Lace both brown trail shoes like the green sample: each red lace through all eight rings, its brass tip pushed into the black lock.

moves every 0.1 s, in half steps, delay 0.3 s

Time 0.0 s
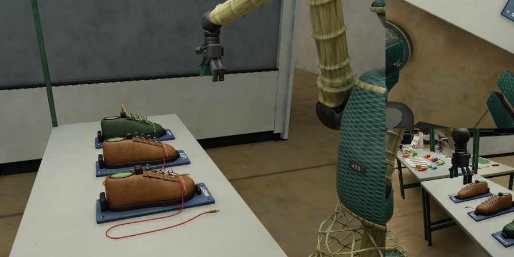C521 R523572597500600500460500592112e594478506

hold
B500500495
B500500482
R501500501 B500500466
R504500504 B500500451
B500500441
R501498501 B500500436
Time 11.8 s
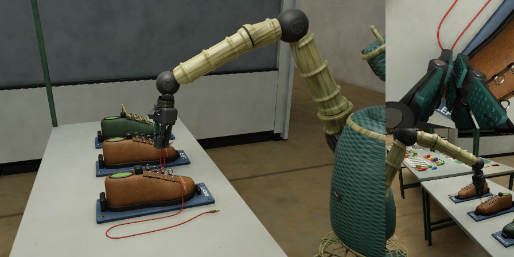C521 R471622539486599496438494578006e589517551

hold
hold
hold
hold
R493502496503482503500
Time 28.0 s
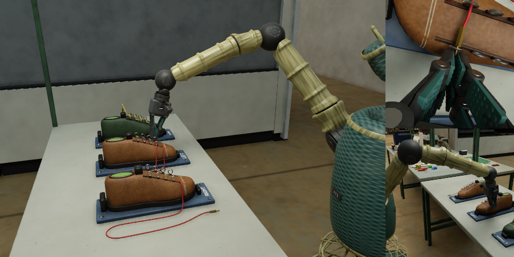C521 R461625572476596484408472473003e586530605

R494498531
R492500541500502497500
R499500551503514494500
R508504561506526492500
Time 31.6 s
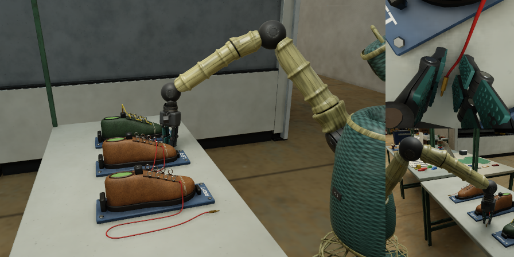C521 R476643589494599490412499547020e584528597

R500500500
hold
R499504499500498500506
R497510494500494500500
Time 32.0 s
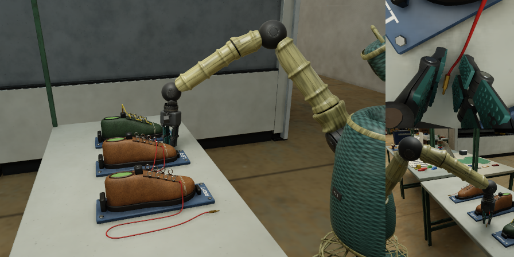C521 R476643590494599490412499547020e585528597

R496514493500492500500
R496514493500492500500
R497510494500494500500
R499508496
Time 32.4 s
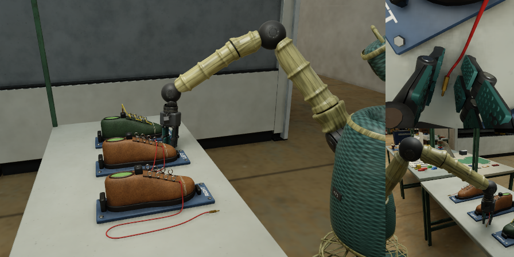C521 R476644589494599490411499545026e584528598

hold
R499506499500500500474
hold
hold
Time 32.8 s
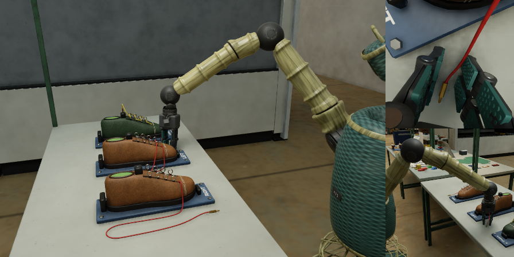C521 R475646588495599490409500541026e582530598

hold
hold
hold
hold
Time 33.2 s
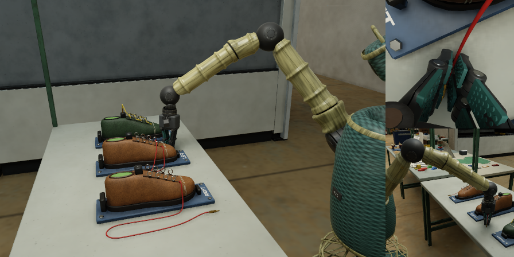C521 R475647588495599490409500541007e582530598

hold
R496486501499510501500e503492489
R490466498497524500500
R485452495496540498500
R476448495496552498500
R469450494496558498500
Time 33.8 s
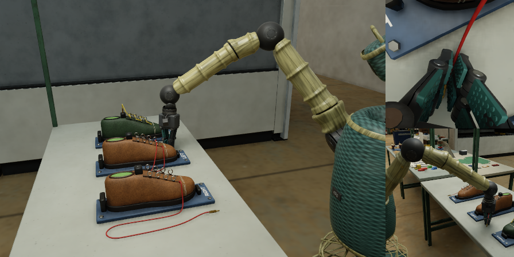C521 R475645588494599490411500546006e583529597

R468454489494558500500
R466456485496558501500
R464458482496560501500
R462464481494560503500
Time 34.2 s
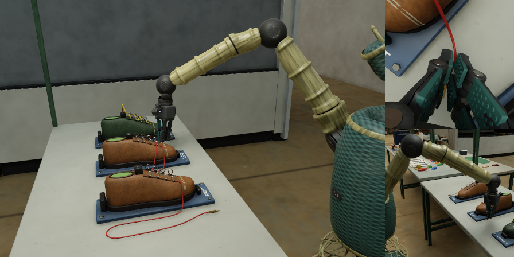C521 R469634587491599489436503577006e583526588

R464470479494558503500
R468474481494560503500
R471476478496560504500
R477482475496560504500
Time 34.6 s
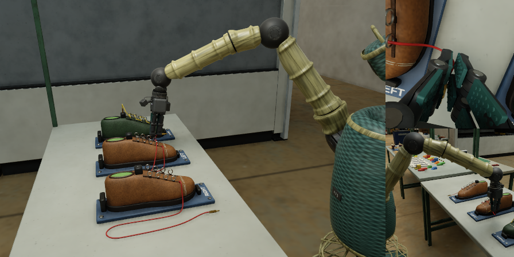C521 R461625583485598490477506597006e581524575

R481488477496558504500
R486494480498550504500
R493498484498538504500
R499500493499522501500
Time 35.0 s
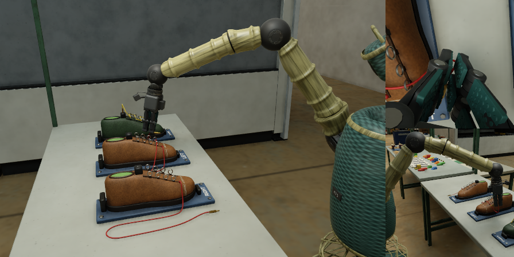C521 R455621578479598494523510597006e578525561

R500500500
hold
hold
R494500500496516501500e495506489
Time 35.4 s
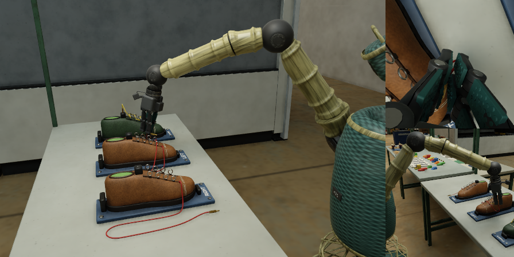C521 R453620576477597499545512588006e578525550

R490502501490532501500
R490502501484542501500
R493502504482548504500
R500502506481552507500
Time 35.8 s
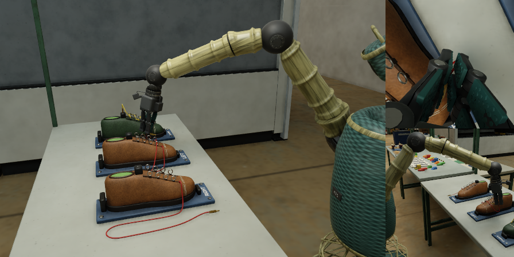C521 R453620576476597498550513586006e577526549

R503504503484552507500
R507502499486546508500
R511502497488542508500e515494464
R513500499493534507500
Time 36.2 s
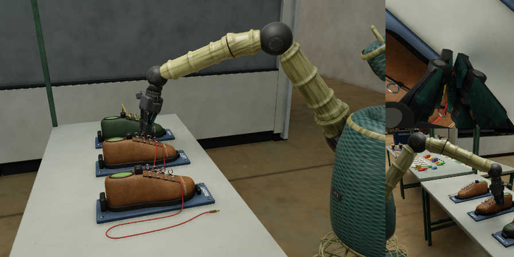C521 R451621577472596495579526556006e576527547

R510500499494524506500
R507500493497512503500
R506500486
R505500482
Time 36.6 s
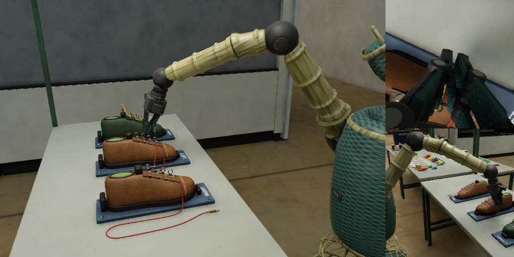C521 R454622577465594497589534529006e579526540

R503498486
R503498494
hold
hold
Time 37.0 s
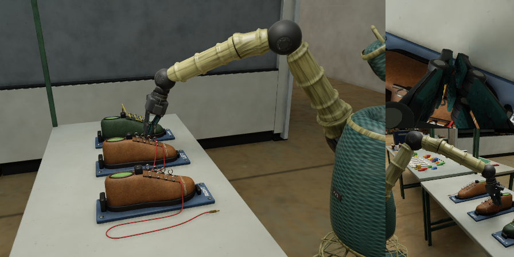C521 R455622574464593497590535526006e580525537

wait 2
R500498494
R503498489
R506500483499502499500
R508500479497506500500
R508502482497506500500
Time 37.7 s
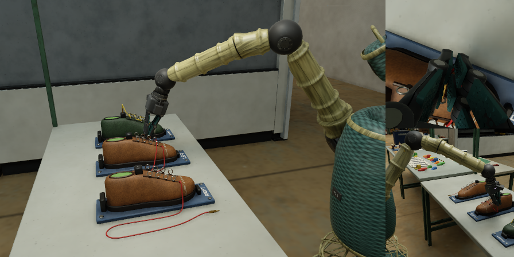C521 R455622574464593497590535526006e581525536

R507502487497506500500
hold
R500500497499500499510
R500500497500500500506
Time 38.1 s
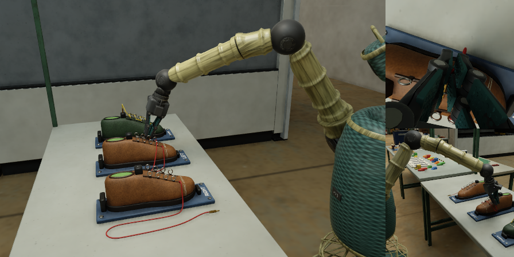C521 R456622570465593497591535523006e582525533

R500500497500500500500
hold
R500498497
R506486500
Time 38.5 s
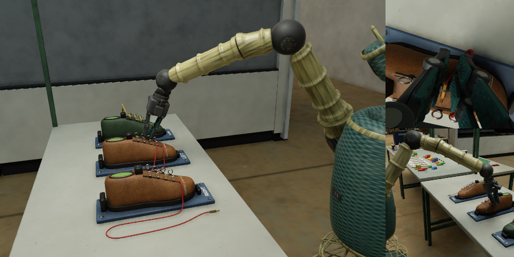C521 R457622569465593496591535521016e583525532

R508474503
R507478504e514484526
Re511480553
R500502503e512480568
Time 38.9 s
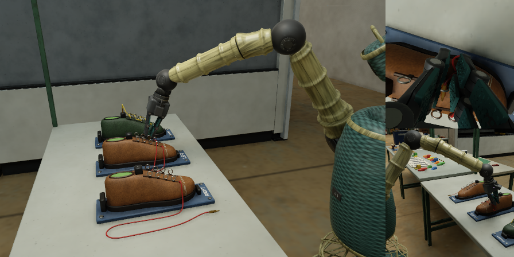C521 R457621569465594496591535521012e583524532

R501498501e512482571
Re510486568
Re510490568
Re507494568
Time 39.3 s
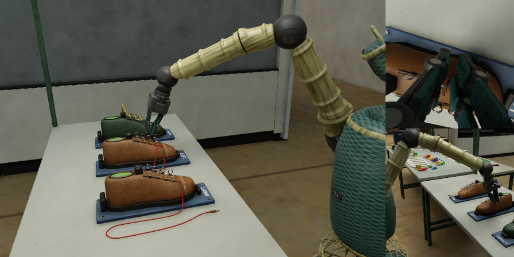C521 R458619570465594496591535521012e586520542

Re507496568
R500500500e505498567
Re504500565
Re503504567
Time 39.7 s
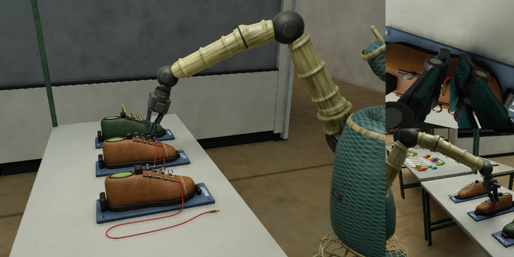C521 R458619570465594496591535521012e588518557

Re503508567
Re503510567
Re501512565
Re500516566
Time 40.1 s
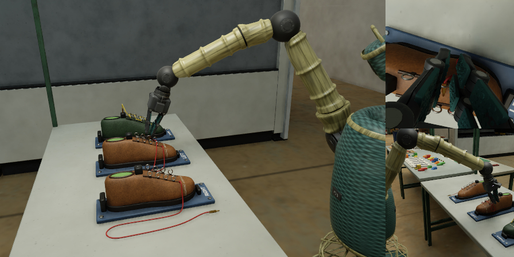C521 R458619570465594496591535521012e589518571

Re498520568
Re497522566
Re496526565
R501500499500502500504e494528566
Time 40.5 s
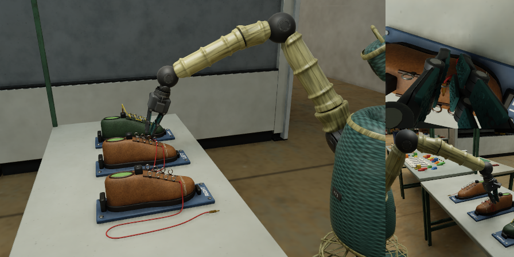C521 R458619570465594496591535521012e589521586

R504496496508504500500e498512530
R507488490520506503500e506482469
R512482480530508508500e513460413
R515482478537510509500e516452377
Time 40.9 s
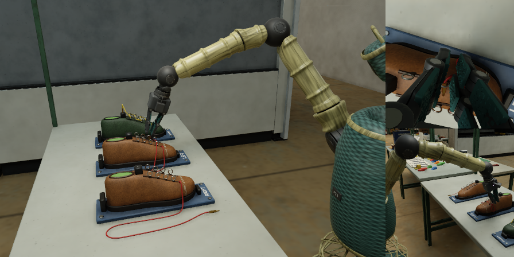C521 R458619570465594497591535521016e589526600

R512490480539512509500
R509498480539512509500
R506504478539512509500
R505508479539512509500
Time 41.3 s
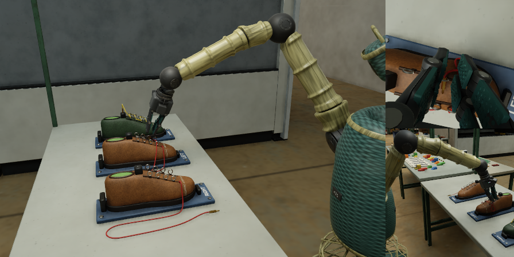C521 R460616568461591514591535522016e591520585

R502512482531508509500
R498514486520504506500e492514419
R499510496510504502500
hold
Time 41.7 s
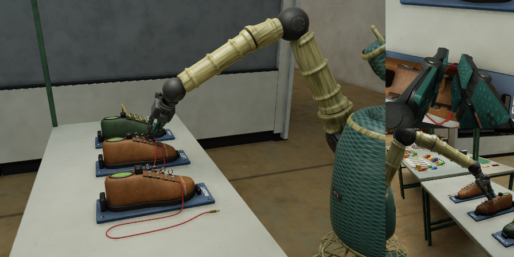C521 R461616563457578546590535525017e592516551

hold
hold
R497510497
R496518496503500500500
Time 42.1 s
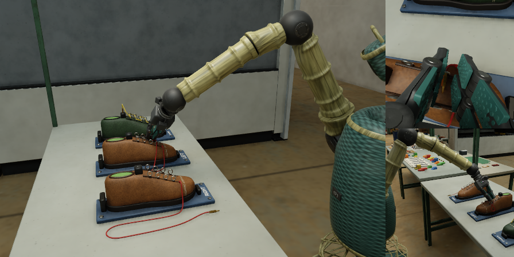C521 R461618561457572554590535525016e590518540

R494516497
R497508503
R500504503
R500502500500500500484
